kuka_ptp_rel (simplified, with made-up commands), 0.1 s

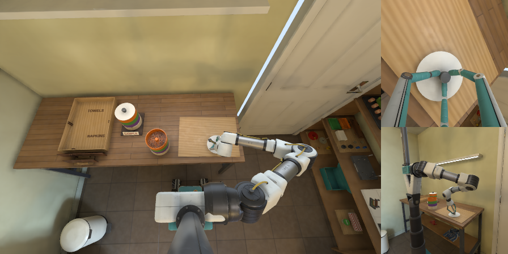R joints 58 61 -94 127 -148 70 -39, 408 -207 38, 43 -2 -90, 42 -88 22, 25, tips 0 -19 199, 16 9 199, -17 10 199. Torso joints 526. Base. Camera 34 -11 1168, 41 0 -91, -1 -100 0

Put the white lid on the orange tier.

PTP_REL {A1 0.65, A2 -0.68, A3 0.45, A4 0.76, A5 0.86, A6 1.25, A7 -0.22}
GRIP(10.5)
